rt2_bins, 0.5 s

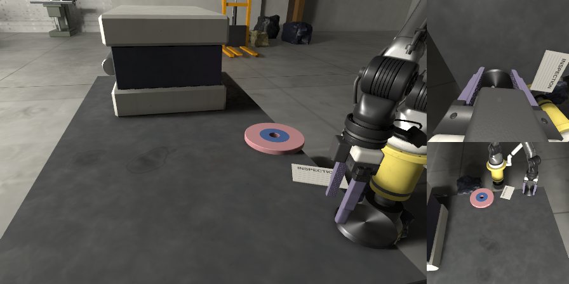R 388 208 900, 5 -2 -100, -34 -94 0, 60. Camera 702 525 1239, -19 -85 -49, -98 21 2

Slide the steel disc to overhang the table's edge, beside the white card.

0 140 124 200 128 128 128 0
